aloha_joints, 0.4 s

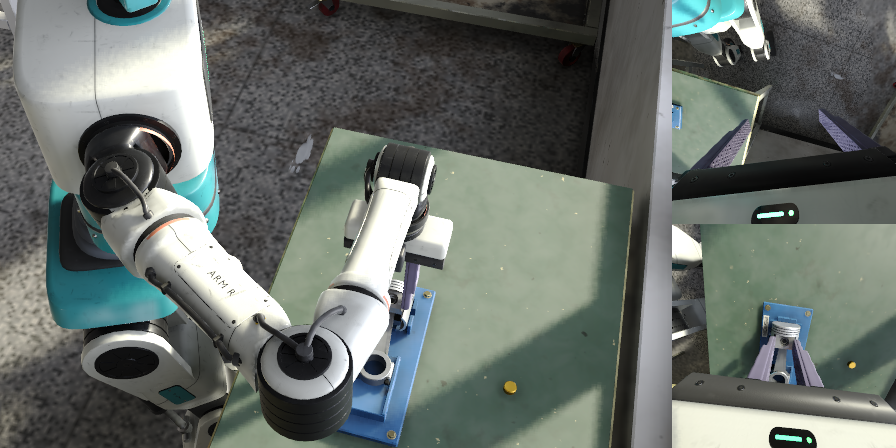R joints 101 63 -104 127 -88 84 -1, 357 -252 79, 0 0 -100, 90 -43 0, 32. L joints -19 133 40 115 -48 85 -135, 358 257 274, 0 0 -100, 0 100 0, 128. Torso joints 369. Base. Camera 174 -863 1082, 10 59 -80, 99 -17 0
[-0.334, 2.317, 0.704, 2.006, -0.839, 1.479, -2.350, 1.00, 1.771, 1.100, -1.818, 2.218, -1.538, 1.467, -0.017, 0.25, 0.369, 0.000, 0.000, 0.000]

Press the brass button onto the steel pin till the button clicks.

[-0.335, 2.319, 0.704, 2.006, -0.839, 1.479, -2.350, 1.00, 1.796, 1.112, -1.794, 2.183, -1.500, 1.502, -0.065, 0.25, 0.369, 0.000, 0.000, 0.000]
